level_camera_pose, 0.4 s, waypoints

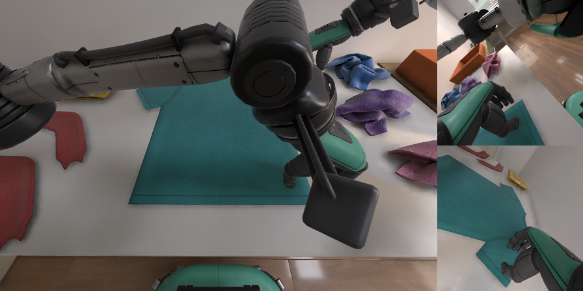R 212 237 391, 0 100 -1, -95 0 31, 34, tips 16 26 123, 21 73 125, 4 77 125, -12 77 122, -27 79 109. L 143 244 103, 1 100 -1, -100 1 1, 32, tips 16 -25 124, 21 -71 125, 4 -74 125, -12 -74 122, -28 -76 109. Base. Head 0 32. Camera 1086, 0 81 59, 100 0 0
R553559348500600499405500531034t500500500i500500500m500500500r500500500l500500500 L536561276501600499400501501032t500500500i500500500m500500500r500500500l500500500 B500500500 E500500

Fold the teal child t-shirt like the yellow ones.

R553567348500600499405500531044t499492501i500504500m500500501 L536567276501600499400501501037t500505501i500498501m500501500
